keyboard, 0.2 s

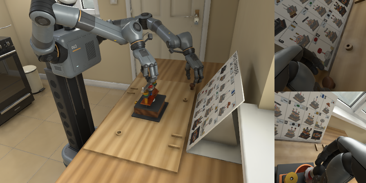R 28 422 807, 0 100 -1, 48 -1 -88, 22, tips 15 27 123, 25 65 124, 6 67 125, -13 41 57. L 266 535 977, 0 100 0, -48 0 88, 41, tips 16 -18 124, 26 -76 125, 6 -76 125, -13 -40 66. Base. Camera 610, -3 52 85, 100 7 0

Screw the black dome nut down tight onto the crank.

R> z2 thumb 0 -1 0 index 0 1 0 middle 0 2 0
